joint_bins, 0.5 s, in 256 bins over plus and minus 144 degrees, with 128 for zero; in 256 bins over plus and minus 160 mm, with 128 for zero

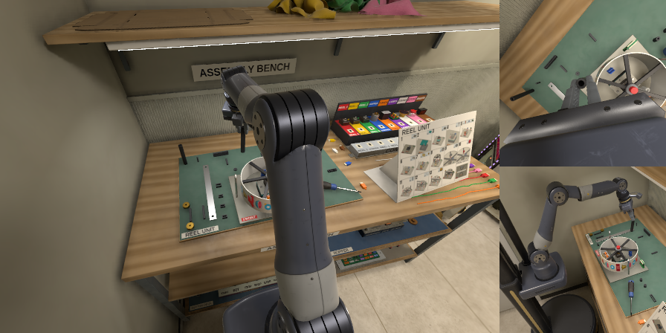R joints -3 38 56 -10 70 34, 658 -1 249, 28 -14 -95, -48 -88 -1, 16. Torso joints 519. Base. Camera 21 134 688, 69 -18 -70, -25 -97 0

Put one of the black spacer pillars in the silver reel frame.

136 120 135 122 132 143 18 128 128 128 128
